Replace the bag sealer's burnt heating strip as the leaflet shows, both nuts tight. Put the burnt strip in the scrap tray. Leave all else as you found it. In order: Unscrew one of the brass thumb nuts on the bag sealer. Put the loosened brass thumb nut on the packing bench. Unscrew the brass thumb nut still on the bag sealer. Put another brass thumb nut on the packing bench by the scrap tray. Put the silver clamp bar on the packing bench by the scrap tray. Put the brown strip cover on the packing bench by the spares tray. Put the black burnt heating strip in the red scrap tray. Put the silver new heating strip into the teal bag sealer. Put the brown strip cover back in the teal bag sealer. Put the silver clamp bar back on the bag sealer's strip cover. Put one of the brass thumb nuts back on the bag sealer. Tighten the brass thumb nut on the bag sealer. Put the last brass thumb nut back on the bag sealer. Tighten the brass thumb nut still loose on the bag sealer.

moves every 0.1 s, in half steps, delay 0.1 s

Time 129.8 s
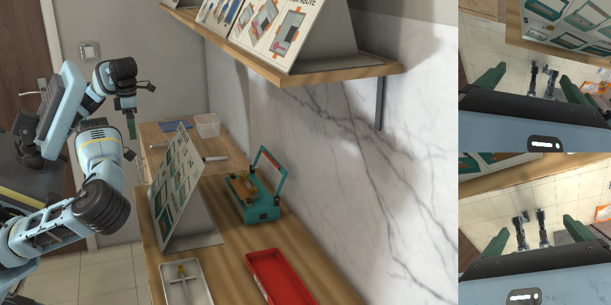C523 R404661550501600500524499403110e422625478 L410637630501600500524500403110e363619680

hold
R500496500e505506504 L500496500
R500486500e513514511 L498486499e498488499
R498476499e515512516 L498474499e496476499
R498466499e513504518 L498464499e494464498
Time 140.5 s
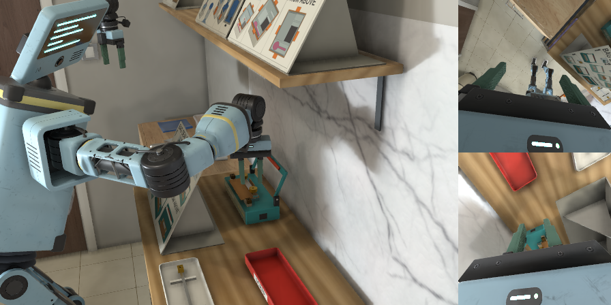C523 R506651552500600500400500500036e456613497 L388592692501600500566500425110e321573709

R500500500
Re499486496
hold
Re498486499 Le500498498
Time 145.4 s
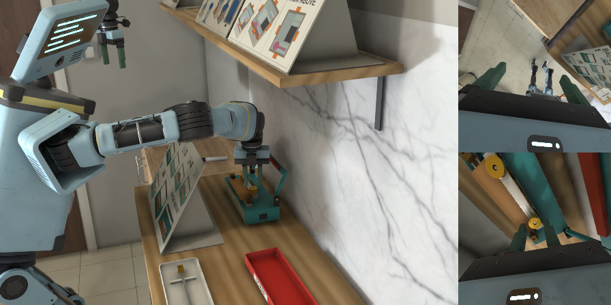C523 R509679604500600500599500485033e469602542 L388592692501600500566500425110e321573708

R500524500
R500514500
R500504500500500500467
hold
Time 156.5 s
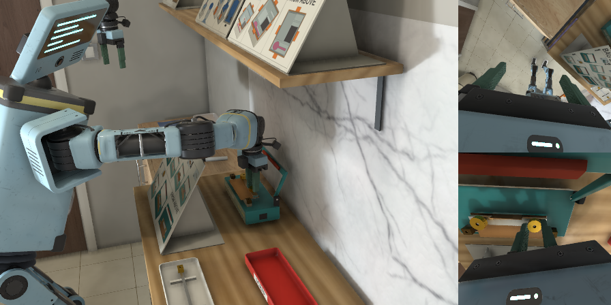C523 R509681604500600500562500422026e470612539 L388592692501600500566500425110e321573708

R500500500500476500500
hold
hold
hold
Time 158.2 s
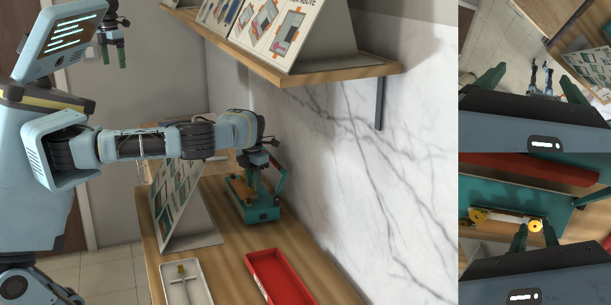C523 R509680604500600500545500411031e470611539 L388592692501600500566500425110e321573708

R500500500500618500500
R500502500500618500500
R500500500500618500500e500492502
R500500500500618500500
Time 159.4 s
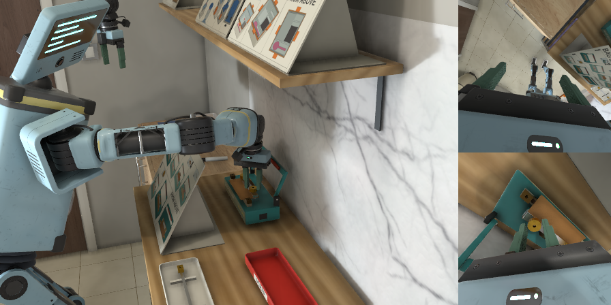C523 R509680604500600500418500558031e470608540 L388592692501600500566500425110e321573708

R500500500500618500500
R500502500498618500500
R500500500498618500500
R500500500500618500500e499488502
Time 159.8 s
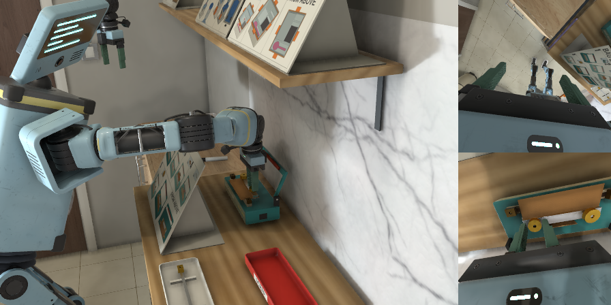C523 R509680604500600500493500600031e470608540 L388592692501600500566500425110e321573708

R500500500500618500500
R500498500500618502500
R500500500499618502500
R500500500498618500500
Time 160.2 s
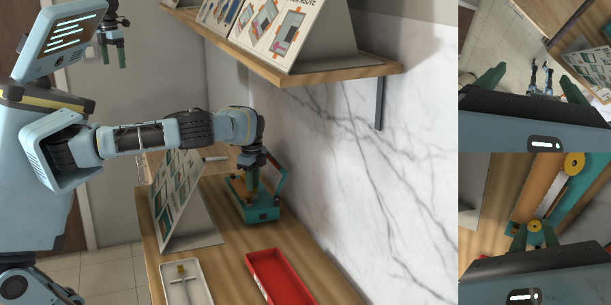C523 R509680604500600500573500568031e470606541 L388592692501600500566500425110e321573708

R500500500500618500500e499486504
R500504500500606500500
R500508500500582500500
R500510500500552500500
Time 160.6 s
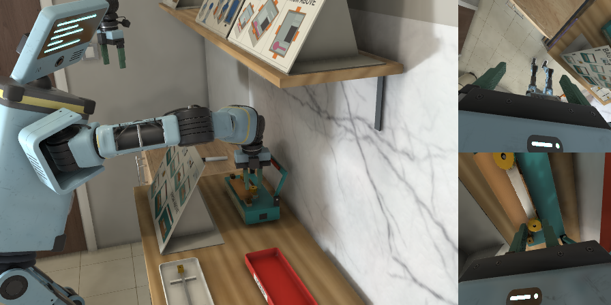C523 R509681604500600500599500488031e470604541 L388592692501600500566500425110e321573708

R500506500500524500500
R500500500500506500469
hold
hold
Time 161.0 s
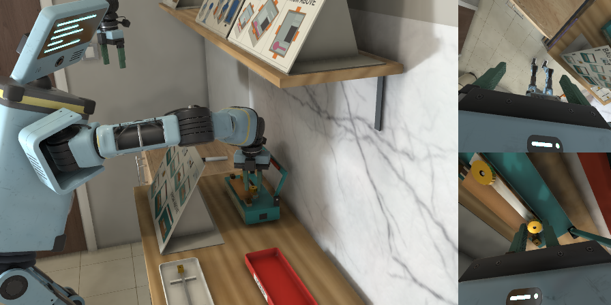C523 R510682604500600500597500477026e470604542 L388592692501600500566500425110e321573708

hold
R500500500500486500500
R500500500500460500500
R500498500500432500500
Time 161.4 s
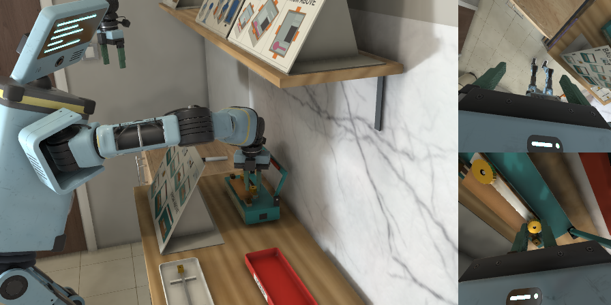C523 R510682604500600500599500485026e470605541 L388592692501600500566500425110e321573708

R500498500500404500500
R498498500500388500500
R498498500500384500500e500502498
R498498500500382500500
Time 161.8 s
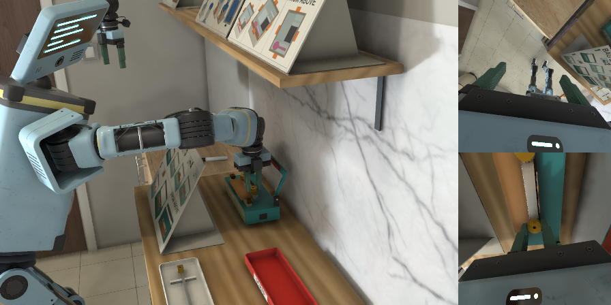C523 R510682604500600500584500555026e470606541 L388592692501600500566500425110e321573708

R498498500502382500500
R498498500502382500500
R498498500502382500500
R498498500502380500500e499500496
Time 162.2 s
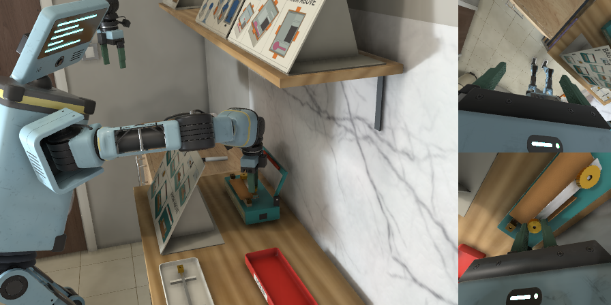C523 R510682604500600500511500599026e470608540 L388592692501600500566500425110e321573708

R498498500502380500500
R498498500500382500500
R498498500500382500500
R498498500500382500500
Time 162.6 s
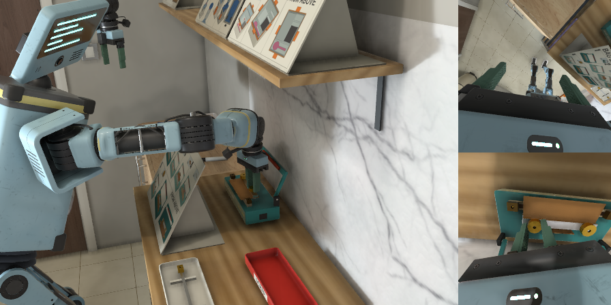C523 R510682604500600500429500571026e470609540 L388592692501600500566500425110e321573708

R498498500500382500500e500502498
R500498500502382500500
R500498500502382500500
R500498500500382500500
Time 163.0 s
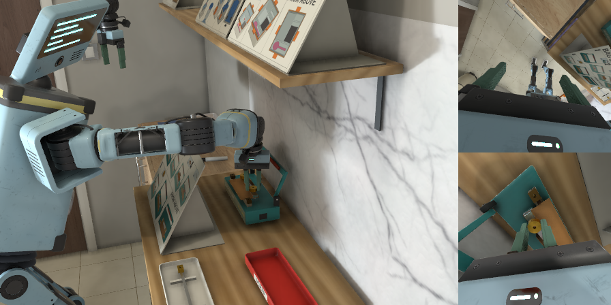C523 R509682604500600500401500490026e470611540 L388592692501600500566500425110e321573708

R500498500500382500500e500500500
R500498500502382500500
R500498500502382500500
R500498500502382500500
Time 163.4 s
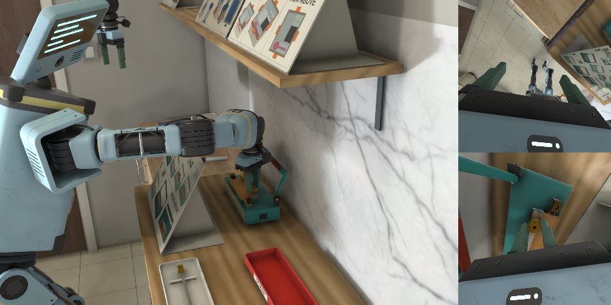C523 R509682604500600500445500417026e470611539 L388592692501600500566500425110e321573708

R500498500502380500500e500498498
R500498500502382500500
R500498500502382500500
R500498500502394500500
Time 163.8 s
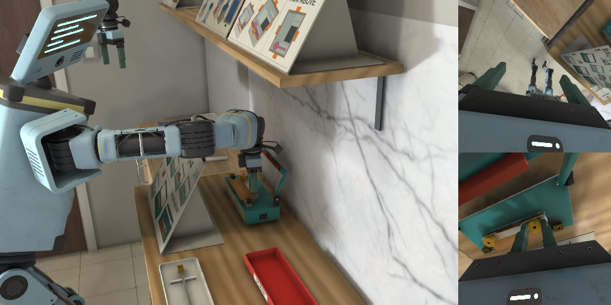C523 R509681604500600500530500404026e470612539 L388592692501600500566500425110e321573708

R500498500500418500500
R500498500500448500500
R500498500500476500500
hold
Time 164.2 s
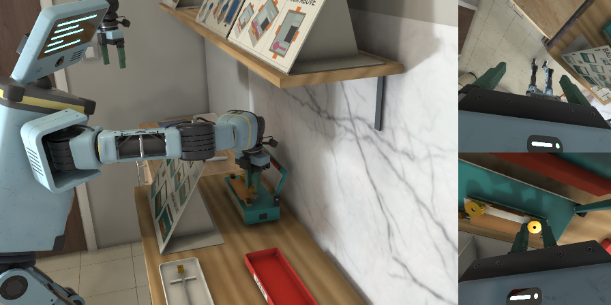C523 R509681604500600500574500433025e470613539 L388592692501600500566500425110e321573708

hold
R500498500500500500510
R500498500500500500506
hold
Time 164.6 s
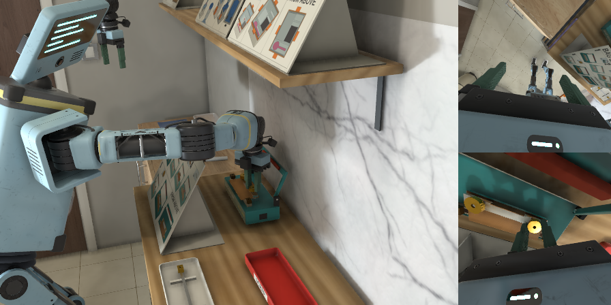C523 R510681604500600500575500433034e470613539 L388592692501600500566500425110e321573708

hold
R500500500500504500500
R500496500500526500500
R500492500500552500500e497488497
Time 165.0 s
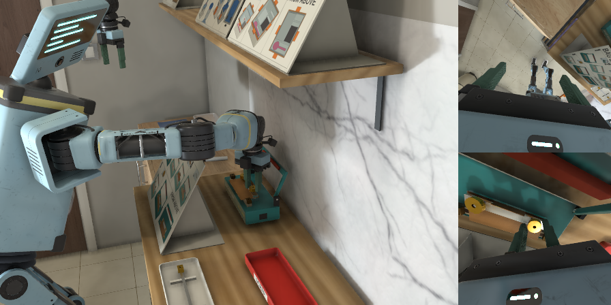C523 R509681604500600500569500428031e470613539 L388592692501600500566500425110e321573708

R500494500500582500500e500490502
R500498502500606500500
R500502500500616500500
R500498500500618500500e500492502
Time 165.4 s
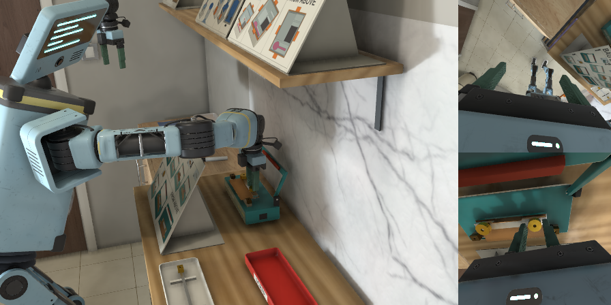C523 R509680604500600500514500401032e470611539 L388592692501600500566500425110e321573708

R500500498500618500500
R500498500500618500500
R500500500500618502500
R500500500500618502500e501494506
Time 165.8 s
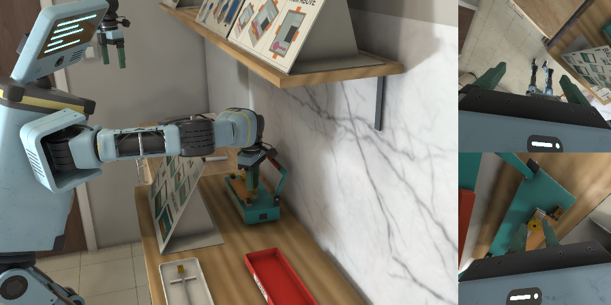C523 R509680604500600500433501426032e470610539 L388592692501600500566500425110e321573708

R500500500498620500500
R500500500498618500500
R500502500500618500500
R500500500500618500500e500494502
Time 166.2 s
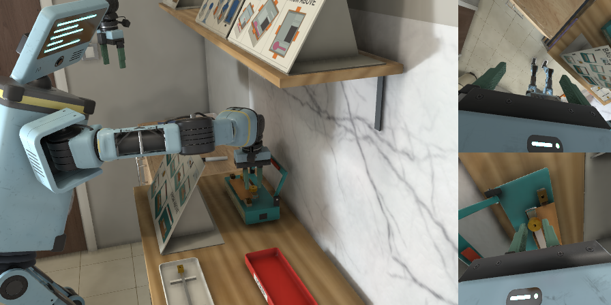C523 R509680604500600500400500506032e470610539 L388592692501600500566500425110e321573708

R500500500500618500500
R500498500500618500500
R500500500500618500500e498488500
R500500500500618500500
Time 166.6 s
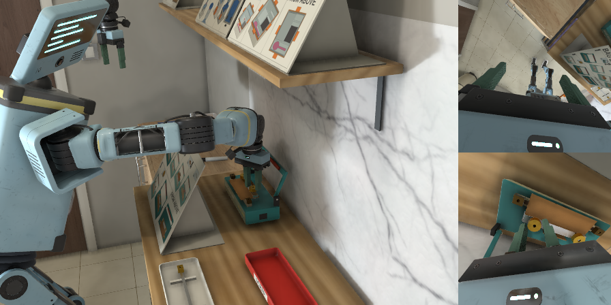C523 R509680604500600500441500581032e470608540 L388592692501600500566500425110e321573708

R500500500500618502500
R498500500500618502500
R500500500498618500500
R500500500498618500500e500490506
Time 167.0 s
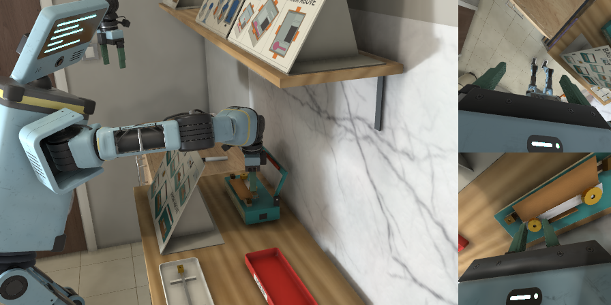C523 R509680604500600501526499597032e470607540 L388592692501600500566500425110e321573708

R500500500500618500500
R500498500500618500500
R500500500500618502500
R500502500500614502500e500490508
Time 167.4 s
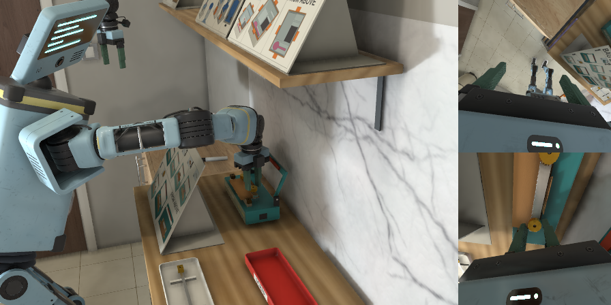C523 R509680604500600500591499541032e470605541 L388592692501600500566500425110e321573708

R500504500498594500500
R500506500498568500500
R500508500500538500500
R500502500500512500469
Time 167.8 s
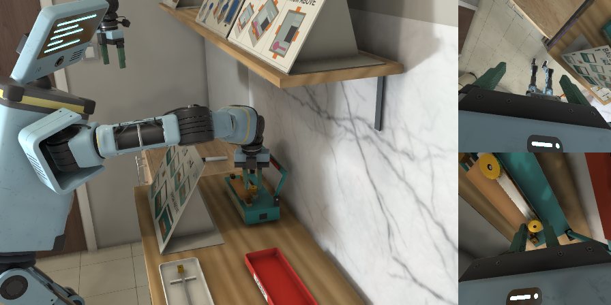C523 R509681604500600500598500480031e470604542 L388592692501600500566500425110e321573708

hold
hold
hold
R500500500500496500500
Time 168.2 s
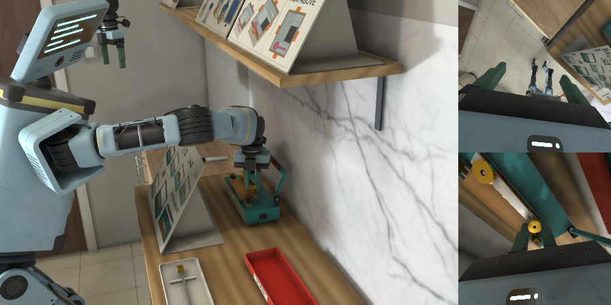C523 R509681604500600500598500478024e470604542 L388592692501600500566500425110e321573708

R500500500502474500500
R500500500502448500500
R500500500500418500500
R500500500500394500500
